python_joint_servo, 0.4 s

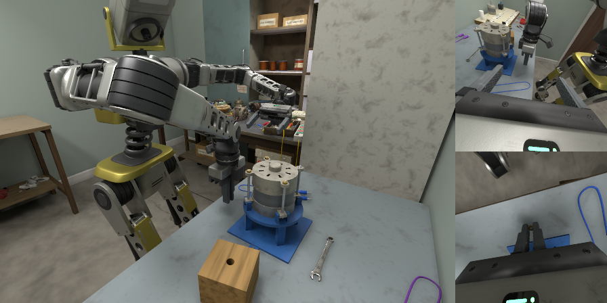R joints 94 17 -119 110 -96 62 -74, 344 -38 40, 0 1 -100, 21 98 1, 9. L joints 81 72 -97 100 -22 69 -99, 374 194 198, -18 -92 -35, -98 19 0, 110. Torso joints 417. Base. Camera 592 -540 426, -41 83 -39, 90 43 -2
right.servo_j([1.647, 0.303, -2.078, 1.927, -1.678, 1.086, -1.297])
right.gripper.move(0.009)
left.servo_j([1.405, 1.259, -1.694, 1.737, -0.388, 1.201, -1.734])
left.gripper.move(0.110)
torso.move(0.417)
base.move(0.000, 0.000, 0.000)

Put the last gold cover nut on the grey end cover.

right.servo_j([1.829, 0.362, -1.908, 1.948, -1.426, 1.260, -1.612])
right.gripper.move(0.000)
